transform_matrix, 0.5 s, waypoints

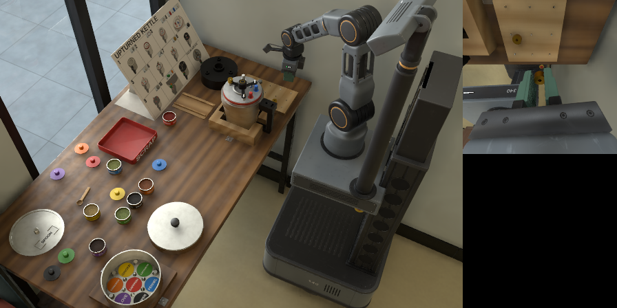R 332 -164 130, 0 -1 -100, 13 -99 1, 17. Base. Camera -59 1211 1420, 26 -57 -78, -91 -42 0
matrix: 0.992 0.129 0.003 0.332 0.129 -0.992 -0.010 -0.164 0.002 0.010 -1.000 0.130; gripper: 0.017
base: 0.000 0.000 0.000

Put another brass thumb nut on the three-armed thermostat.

matrix: 0.688 0.725 0.001 0.357 0.725 -0.688 -0.004 -0.098 -0.002 0.003 -1.000 0.210; gripper: 0.000
base: 0.001 0.000 -0.001
